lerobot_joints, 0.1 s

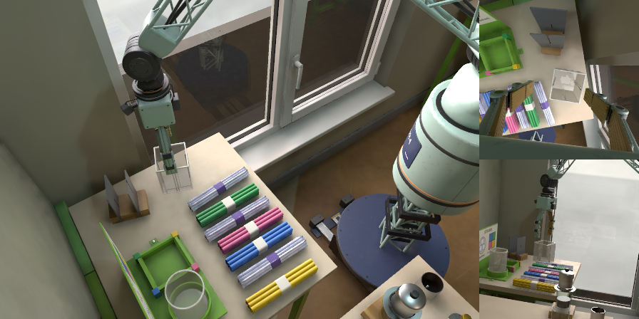R joints -14 51 88 1 40 -12, 875 215 949, -1 1 -100, 42 -91 -1, 136. Torso joints 220. Base. Camera 517 858 1802, 13 -60 -79, -98 -20 -1
{"j1.pos": -14.0, "j2.pos": 51.5, "j3.pos": 88.4, "j4.pos": 1.1, "j5.pos": 40.4, "j6.pos": -11.8, "grip.pos": 77, "t1.pos": 220.3, "forward.pos": 0.0, "left.pos": 0.0, "turn_left.pos": 0.0}

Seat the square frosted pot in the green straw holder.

{"j1.pos": -12.8, "j2.pos": 52.0, "j3.pos": 88.3, "j4.pos": -0.1, "j5.pos": 39.5, "j6.pos": -10.9, "grip.pos": 77, "t1.pos": 220.3, "forward.pos": 0.0, "left.pos": 0.0, "turn_left.pos": 0.0}
